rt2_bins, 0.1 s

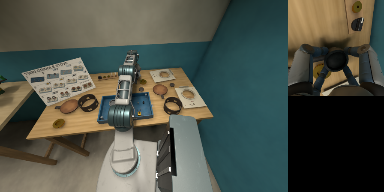R 152 -757 68, 3 -23 -97, -62 -77 16, 66, tips 0 -42 156, 42 0 157, 0 43 157, -42 0 157. Base. Head -83 49. Camera -50 84 714, 9 -65 -75, -99 -13 0

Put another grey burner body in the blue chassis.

0 125 142 139 128 128 128 174 128 128 128 128 128 128 128 128 128 128 128 128 128 128 128 128 128
